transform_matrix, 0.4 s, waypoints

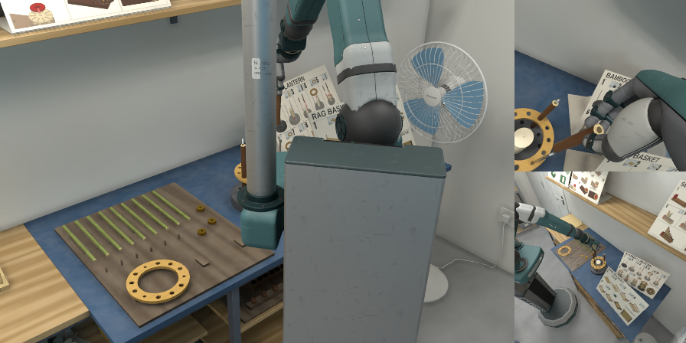R 565 266 1236, -1 0 -100, 90 44 -1, 7, tips 15 35 124, 24 55 125, 7 58 125. Base. Camera -846 -12 1764, 85 21 -48, 23 -97 -2
matrix: -0.437 0.900 -0.007 0.565 0.900 0.437 0.002 0.266 0.005 -0.005 -1.000 1.236; gripper: 0.007; thumb: 0.015 0.035 0.124; index: 0.024 0.055 0.125; middle: 0.007 0.058 0.125
base: 0.000 0.000 0.000

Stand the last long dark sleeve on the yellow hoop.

matrix: -0.430 0.903 -0.004 0.570 0.903 0.430 0.002 0.261 0.003 -0.002 -1.000 1.232; gripper: 0.000; thumb: 0.015 0.043 0.122; index: 0.024 0.052 0.124; middle: 0.006 0.054 0.123
